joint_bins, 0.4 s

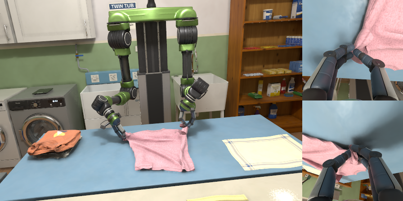R joints 27 -13 115 54 -83 131, 414 -235 891, 5 40 -92, -85 -47 -25, 0, tips 0 -6 146, 12 5 147, -12 6 148. L joints -2 -5 120 43 -108 108, 415 139 931, 0 0 -100, 0 -100 0, 0, tips 0 9 146, 12 -4 147, -12 -4 147. Torso joints 678. Base. Camera 1541 -138 1458, -95 6 -31, 8 99 -6

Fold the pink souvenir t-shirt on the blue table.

128 128 128 128 128 128 0 128 128 128 128 128 128 128 128 128 130 128 129 129 126 127 1 128 128 128 128 128 128 128 128 128 128 128 128 128
